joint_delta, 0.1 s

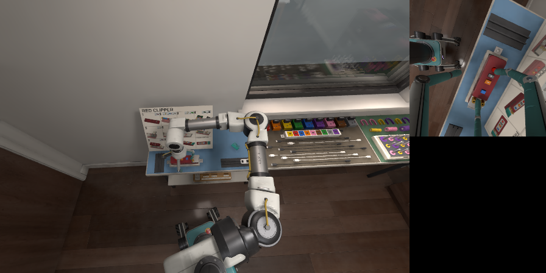R joints 99 32 -100 102 -88 82 -84, 486 -43 68, 1 -1 -100, 90 -44 1, 94, tips 0 -52 199, 47 26 199, -47 27 199. Torso joints 303. Base. Head -22 60. Camera 105 -29 1008, 46 -19 -87, -38 -92 0

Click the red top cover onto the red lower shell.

R514599500567507510647488t500512500i501502500m509494500 B501500500
